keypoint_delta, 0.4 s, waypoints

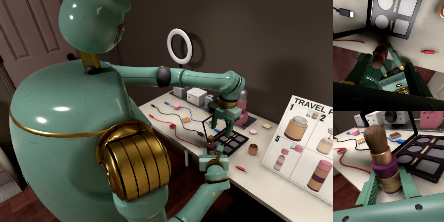R 132 677 675, 7 27 96, 100 0 -7, 37. L 171 568 681, -14 99 -2, 65 7 -76, 60. Base. Camera 704, -5 56 83, 100 9 0

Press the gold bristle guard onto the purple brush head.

R500500500536502497464502502 L536500520531497512477495418 B500500500
